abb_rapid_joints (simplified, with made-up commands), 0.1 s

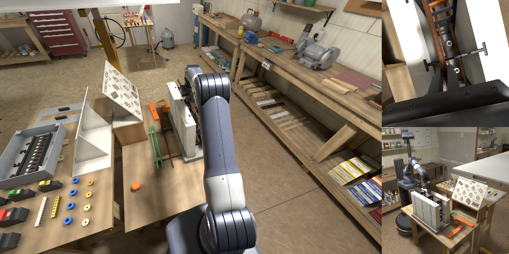R joints 12 57 46 4 58 -12, 731 -126 357, 33 -1 -94, -3 -100 0, 12. Torso joints 574. Base. Head -20 47. Camera 17 125 920, 64 -24 -73, -35 -94 0
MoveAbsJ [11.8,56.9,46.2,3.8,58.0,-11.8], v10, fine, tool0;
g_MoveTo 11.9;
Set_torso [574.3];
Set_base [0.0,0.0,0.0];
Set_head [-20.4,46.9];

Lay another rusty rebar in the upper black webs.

MoveAbsJ [11.8,56.7,47.4,3.7,56.0,-11.9], v50, fine, tool0;
g_MoveTo 0.0;
Set_base [0.0,0.1,0.0];
